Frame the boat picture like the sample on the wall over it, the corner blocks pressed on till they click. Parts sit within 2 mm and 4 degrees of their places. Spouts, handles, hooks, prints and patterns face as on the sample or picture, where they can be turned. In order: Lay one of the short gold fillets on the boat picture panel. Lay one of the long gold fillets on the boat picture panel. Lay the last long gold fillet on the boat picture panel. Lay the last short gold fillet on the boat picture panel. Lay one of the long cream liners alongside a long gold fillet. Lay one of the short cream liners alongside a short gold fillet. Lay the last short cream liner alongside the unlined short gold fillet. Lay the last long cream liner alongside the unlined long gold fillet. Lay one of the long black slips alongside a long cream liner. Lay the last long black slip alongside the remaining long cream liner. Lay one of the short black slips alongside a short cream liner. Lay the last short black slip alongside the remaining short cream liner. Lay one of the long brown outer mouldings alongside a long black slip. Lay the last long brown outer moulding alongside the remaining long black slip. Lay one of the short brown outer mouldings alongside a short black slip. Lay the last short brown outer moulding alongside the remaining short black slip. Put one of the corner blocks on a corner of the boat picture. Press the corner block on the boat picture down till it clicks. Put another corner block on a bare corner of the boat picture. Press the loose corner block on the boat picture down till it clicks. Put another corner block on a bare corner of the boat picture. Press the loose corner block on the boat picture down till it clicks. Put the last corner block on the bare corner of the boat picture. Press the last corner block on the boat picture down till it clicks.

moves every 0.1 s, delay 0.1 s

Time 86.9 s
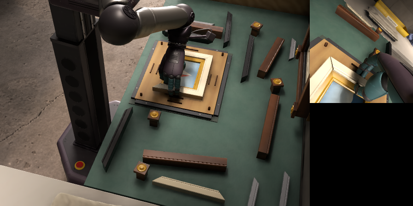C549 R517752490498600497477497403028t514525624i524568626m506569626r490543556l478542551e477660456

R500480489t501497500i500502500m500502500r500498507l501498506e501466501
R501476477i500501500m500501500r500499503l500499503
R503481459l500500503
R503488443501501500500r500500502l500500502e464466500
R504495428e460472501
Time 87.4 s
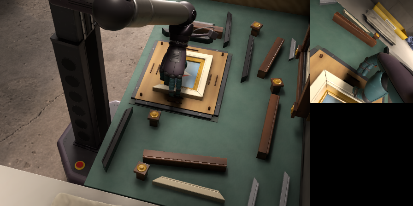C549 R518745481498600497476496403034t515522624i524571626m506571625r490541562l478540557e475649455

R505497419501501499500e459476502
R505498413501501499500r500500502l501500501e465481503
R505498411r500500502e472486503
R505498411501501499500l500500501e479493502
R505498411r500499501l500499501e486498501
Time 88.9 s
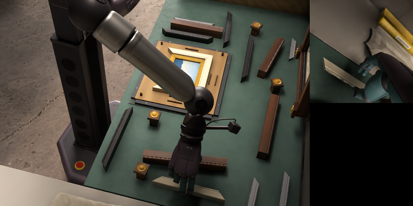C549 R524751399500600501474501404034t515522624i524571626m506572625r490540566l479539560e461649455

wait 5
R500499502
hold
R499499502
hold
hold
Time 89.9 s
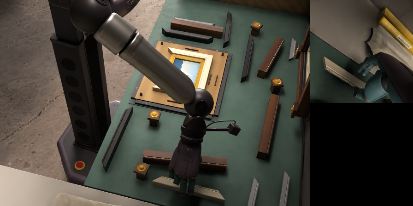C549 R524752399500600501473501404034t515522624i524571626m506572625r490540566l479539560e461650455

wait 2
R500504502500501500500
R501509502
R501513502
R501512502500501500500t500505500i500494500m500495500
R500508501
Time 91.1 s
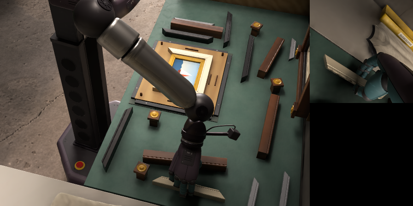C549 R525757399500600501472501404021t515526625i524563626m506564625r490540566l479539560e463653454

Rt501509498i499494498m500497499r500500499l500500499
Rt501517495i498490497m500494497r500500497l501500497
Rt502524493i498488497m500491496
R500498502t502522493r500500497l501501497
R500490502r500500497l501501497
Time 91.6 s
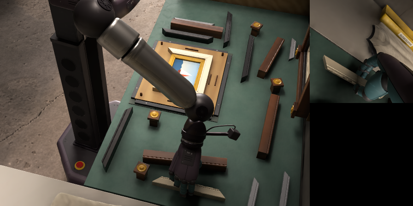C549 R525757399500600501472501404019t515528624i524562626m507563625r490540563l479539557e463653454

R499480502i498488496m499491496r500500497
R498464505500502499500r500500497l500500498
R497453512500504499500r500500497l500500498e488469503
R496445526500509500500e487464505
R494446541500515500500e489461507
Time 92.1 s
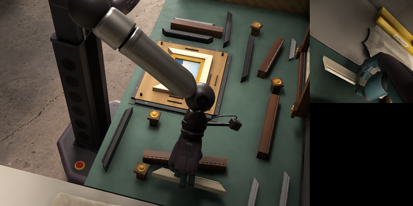C549 R524744403501600501468501405018t515529624i524562626m506563625r491540558l479540553e460644455

R491457558500521500500r499501498l500501499e495466507
R489471572500526500500e500473506
R487484581501530500500e505484504
R485493586501532501500t503521493r500502499l500501499e509494501
R485497587501533501500
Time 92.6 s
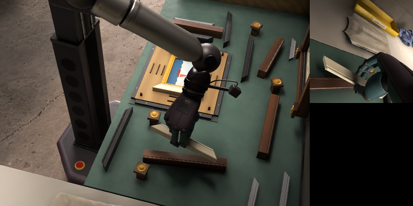C549 R520732426502600501441502419018t515529624i524562626m506563625r490541557l478541552e459634457

R485499588501533501500
R486500588501533500500
R485500588501533500500e514511498
R485500588501533501500e515515497
R485499588501533501500e513519496
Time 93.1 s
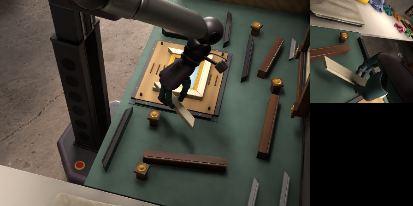C549 R515732460502600500412502453018t515529624i524562626m506563625r490542556l478542551e463635457

R485500588501533501500
R485500588501532500500
R485500588501532500500
R486499586501532500500e518522499
R487499578501529501500e516521498
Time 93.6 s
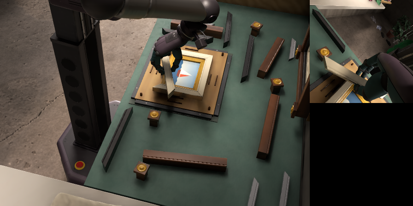C549 R508732497502600499400502499018t515529624i524562626m506563625r490542556l478542551e470643456

R488500567501525501500e513521498
R491503550501519500500
R494507534501513500500
R496517519501508500500
R498527509
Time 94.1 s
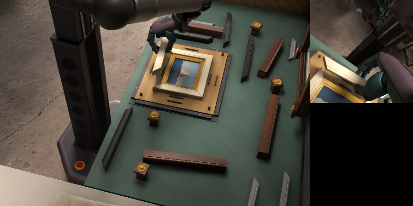C549 R505734517501600499403501525018t515529624i524562626m506563625r490542556l478542551e475649456

R499537504
R500541502
R499537501e506526501
R499529501
R499517501
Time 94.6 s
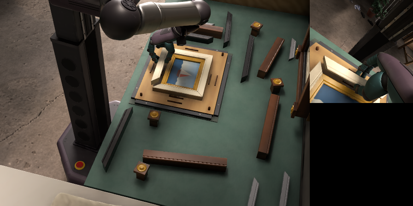C549 R505748517501600499403501526018t515529624i524562626m506563625r490542556l478542551e479659456

hold
R499502500
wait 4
R499500500
hold
hold
R501500500499501501500
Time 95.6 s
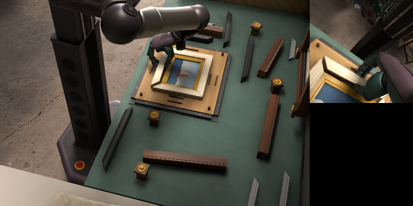C549 R505750517501600499403501526018t515529624i524562626m506563625r490542556l478542551e479660456

R503501499498501503500
R505502499498502504500
R505503499498502503500
R504503500
R502503500
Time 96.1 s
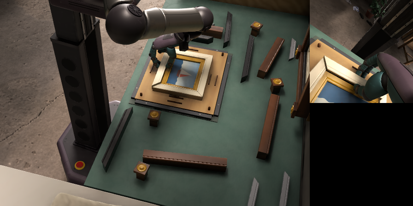C549 R506751517498600497404498528018t515529624i524562626m506563625r490542556l478542551e482661457

R500503500
R500503500t502516495i499491497m500493497r500501500
Rt501505499i500497499m500498499
R499502501t500499500i500501500m500501500r500499500
Rt500497500i500503500m500503500r500499500
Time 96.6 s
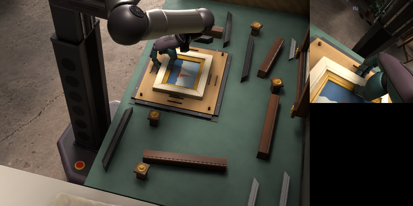C549 R507752517497600497404498528020t515528624i524563626m506564625r490543556l478542551e483662457

R499500500t500495500i499505500m500505500
R499494500t500494500i499508499m500506500r500499504l500499501
R498487498t500493500l501498505
R494479491t500498500i500503500r500499507l500499504
R490477481t500502500m500499500r500499507l501499507
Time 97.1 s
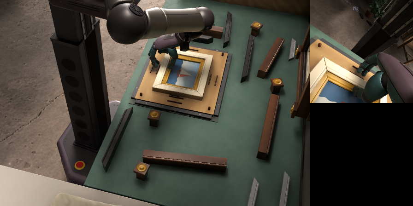C549 R506750516497600497404498528034t515521624i523571625m506570625r490541560l479540554e482661457

R483481467t501509499i500496500m500496499r500500504l500499504e464477495
R476489454t500503500i500498500m500499500r500500503l500499504e452477495
R470495442501500500500t500507499i500496499m500497499r499500500l500500501e444478498
R466498434t499498501i500501500m500502501r500500501e440478501
R464499430e440476504
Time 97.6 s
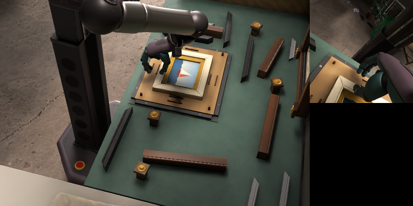C549 R498745498498600498404498528024t515528624i523567625m506567625r490540566l478539559e462650455

R463499429501499500500t500496501e445477507
R463500429e452480509
R463499429e458483510
R463499429501500501500e465487510
R463499430e469488510
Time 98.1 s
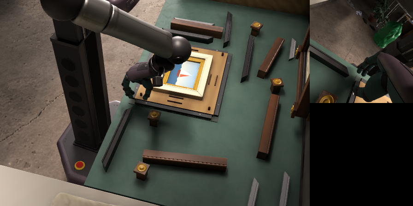C549 R485745472498600500404498528030t515524625i523569625m506570626r490540566l479539559e446643457

R465500433e477493508
R468501440e483497506
R474506451500500500500
R481511464
R489515478
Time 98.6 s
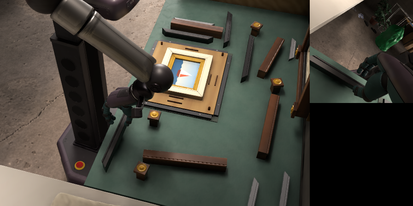C549 R473746447497600501404497528030t515524625i523569625m506570626r490540566l479539559e436640460

R494514490
R498510497
hold
hold
hold
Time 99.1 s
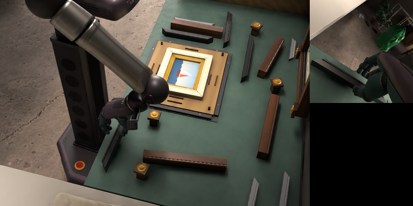C549 R471750442497600501404497528030t515524625i523569625m506570626r490540566l479539559e436643459

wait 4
R501499502
hold
hold
hold
R500505502
R500511502
R500514502
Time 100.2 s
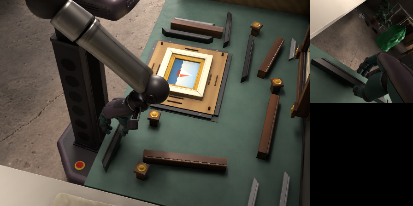C549 R471751443497600501404497528030t515524625i523569625m506570626r490540566l479539559e436644459

R500513502
R500508501
R500504501t500506500i500495500m500494500
hold
Rt500506500m500494500
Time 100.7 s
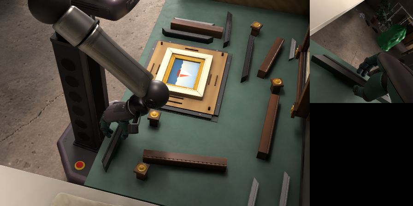C549 R471755443497600501404497528022t515528625i523566625m506565626r490540566l479539559e437647458

Rt500505500i500495500m500494500
Rt500504500i500495500m500494500
Rt500499499i500495500m500499499
Rt500505498i500499499m500497498
Rt501515496i499496498m499494497r500500498l500500498
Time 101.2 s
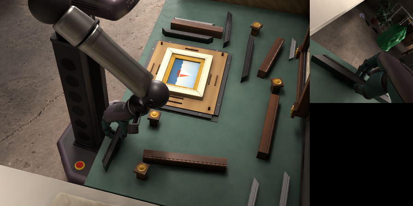C549 R471755443497600501404497528018t515529625i524561626m507562626r490540566l479539559e437647458

Rt502523493i499493497m499490496r500500497
Rt502524492i499490497m499489496l501500497
R500498501t502522493r500500497
R500491501r500500497l501501498
R501481502m500488495l501501498e495489503
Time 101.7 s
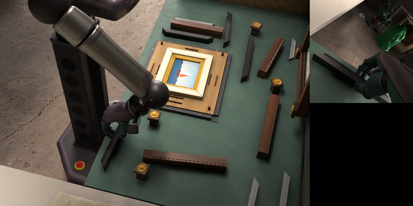C549 R471755443498600501404497528014t515532624i524562625m506562626r491540562l479539556e437646459

R505469506r500500497l500500498e496481504
R512460511l500500498e497476505
R524461521500499500500r500500497l500500498
R536467529
R549479539r499501498l500501498
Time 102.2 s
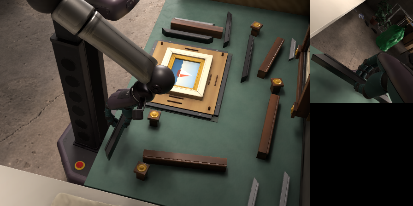C549 R477741448498600501404497527014t516532625i524562625m507561626r491540558l479540553e438638460

R558489546e539506489
R563496550
R564499552r500501499l500501499
R565500552
R565500553500499499500e559518495
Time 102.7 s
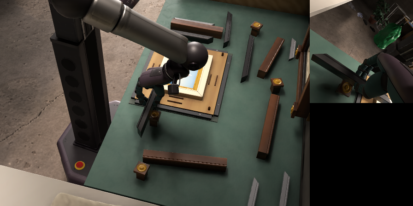C549 R501739467497600501404497527014t516532625i524562625m507561626r490541557l478542551e457642456

R565499553r500502499
R564499553
R564499553
R564499553
R563499551501499500500e566517517
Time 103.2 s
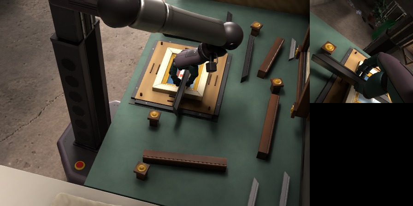C549 R528739488497600500404497526014t516532625i524562625m507561626r490543556l478542551e484648457

R560499549e562519520
R552500543
R541500535
R528503524
R517507514
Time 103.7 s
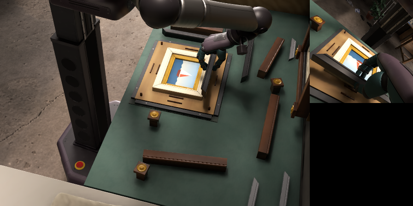C549 R548739504497600501403497525014t516532625i524562625m507561626r490543556l478542551e504654465

R508515507
R502522503
R500524501
R499521500
R499513500
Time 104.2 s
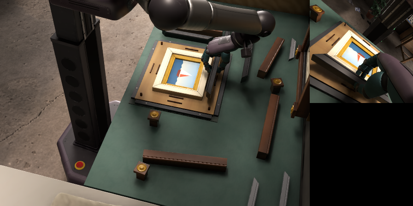C549 R550747506497600501403497525014t516532625i524562625m507561626r490543556l478542551e508659467

R499506500
hold
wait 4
R498500499
hold
hold
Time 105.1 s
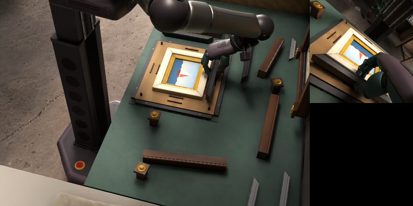C549 R550749506497600501403497525014t516532625i524562625m507561626r490543556l478542551e508660467

R499499500
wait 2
R497500501
R494500501501500500500
R492501501
R492502501501499501500
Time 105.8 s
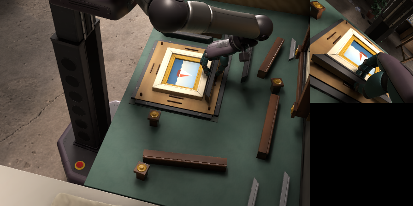C549 R549749506497600501403497525014t516532625i524562625m507561626r490543556l478542551e508660467

R494502502501499501500
R496502502
R498502501
R499502501t502516494i498492497m499491496
R499502500t501506499i499497499m500497499
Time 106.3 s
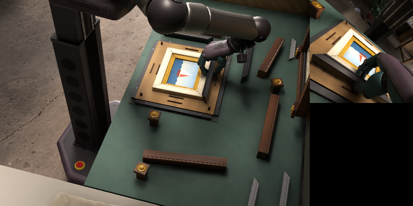C549 R547750506496600502403496524015t516532625i524562625m507561626r490543556l478542551e507660467

Rt500499500i500501500m500501500
Rt500497500i501503500m500503500
Rt500496500i501505500m500506500
R500494501t500494499i500507500m500508499r500498504l500498504
R502488503t500496499i499504500m499506499l500499503
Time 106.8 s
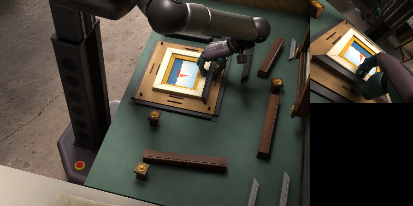C549 R547750506496600502403496524025t516527625i524567625m507567625r490543557l478541551e507660467

R509483508500500499500m499502500r500498507l501498506
R518482515i500501500r500500504
R532486525499500498500r500500504l500500503e526500517
R544492534l500500502e538507527
R555497542498501498500t499500501r500500502l500500502
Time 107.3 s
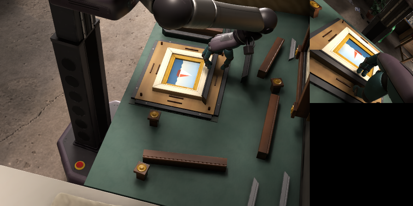C549 R556745512498600502403498524030t516525624i524570625m506569625r490541564l478540558e514659471

R561499546498501498500
R561499547499500497500r500499501
R556501544499500497500r500499501
R545506536499500497500
R533511527
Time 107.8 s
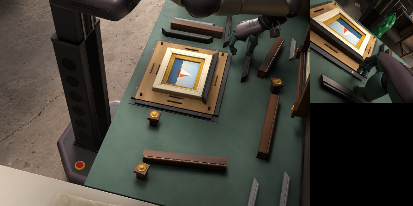C549 R578745529500600500403500525030t515525625i524570625m506569625r490540566l479539559e530662486

R519515516
R509514508
R503510502
hold
hold
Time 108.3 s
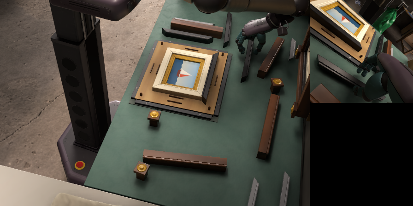C549 R585750534501600499403502525030t515525625i524570625m506569625r490540566l479539559e537667497

hold
hold
R499505500
R499511500
R499514500500500499500
R499513500
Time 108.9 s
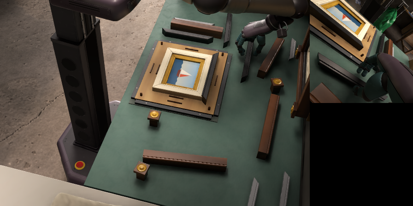C549 R585752534502600499403502525030t515525625i524570625m506569625r490540566l479539559e537668498

R499508499
Rt500506500i500495500m500495500
R498501499
Rt500506500m500495500
Rt500505500i500495500m500495500
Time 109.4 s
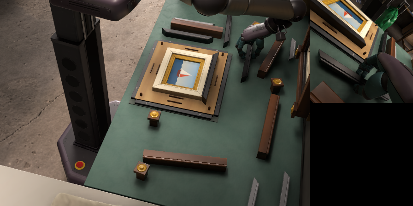C549 R585755534502600499403503525020t515530625i524565625m506564625r490540566l479539559e537669498

Rt500505500i500495500m500495500
Rt500500499i500495500m500499499
Rt501507498i499499499m500497498
Rt502515495i499496498m500494497r500500498l500500498
Rt503523492i498492497m499491496r500500497
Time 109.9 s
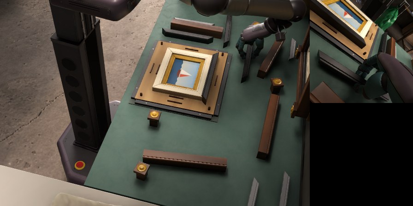C549 R585755534502600499403503525016t515531624i524563625m507562625r490540565l479539559e537669498

Rt502523492i498490497m499490496l501500497
R499498500m499489496r500500497
R499490500t502521493r500500497l501501498
R498480500l501501498
R491466499r500500497l500500498
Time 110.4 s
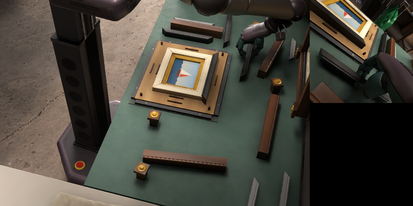C549 R585754534502600499403502525014t515533624i523563625m506562625r490540561l479540555e537669498

R480456499l500500498
R461452499r500501497l500500498
R442456498e466471454
R423469496l500501498e455478448
R411483495t501521492r499501499
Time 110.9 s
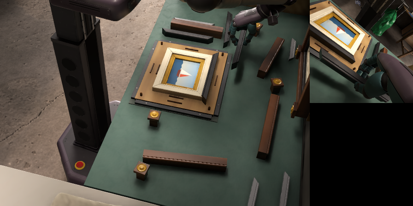C549 R569737534503600499403503525014t515533624i523563625m506562625r491541557l479540552e527657483

R406493493
R407498492
R411499490r500501499l500501499
R417499489e444491467
R424500487
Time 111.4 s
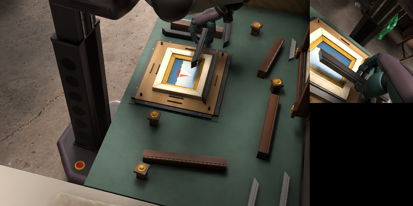C549 R537735530503600499403503525014t515533624i523563625m506562626r490542556l478542551e510652468

R430500486
R436499484
R442499483
R451499483e453491487
R459501483
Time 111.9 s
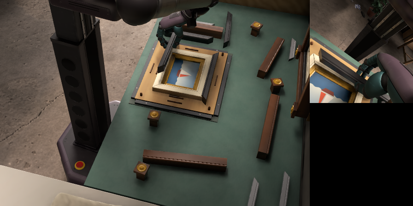C549 R510735524503600499403503525014t515533624i523563625m506562626r490542556l478542551e489647459

R470508486
R479516489
R488525493t501520493r500501500
R493531496
R497530499e503521498
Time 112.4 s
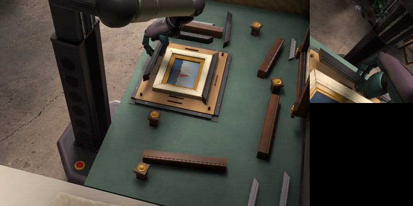C549 R500742519502600500403502525014t514533624i523563625m506562626r490543556l478542551e477649456

R498525500e504518499
R499516501
hold
hold
hold
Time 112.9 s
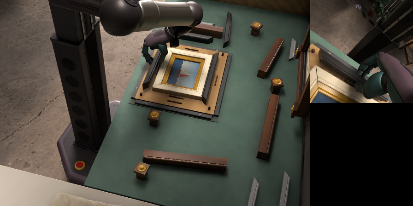C549 R500749518502600500403502525014t514533624i523563625m506562626r490543556l478542550e479654456

hold
R502500499501500501500
R505501498502499503500
R507502498503499504500
R507503498502499504500
R505503498
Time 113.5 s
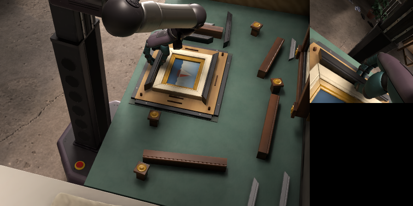C549 R502749518499600502403499524014t514533624i523563625m506562626r490543556l478542550e480654456

R503502499
R501502500
R500502501t500515495i499492497m500491496
R499502501t500505499i500497499m500497499
R499502500t500499500i500501500m500501500
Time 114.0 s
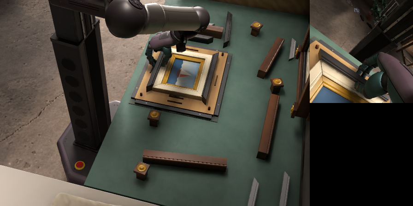C549 R503750517497600502403497524015t514533624i523563625m506562626r490543556l478542550e482656456

Rt500497500i500503500m500503500
R500501500t500495500i500505500m500505500
R500496501500499500500t501492500i500506500m500505499r500498503l500498504
R501490503500498500500t501491500i500504500r500498506l500499503
R504484508500493500500i500501500m500501500r500499504l501498506
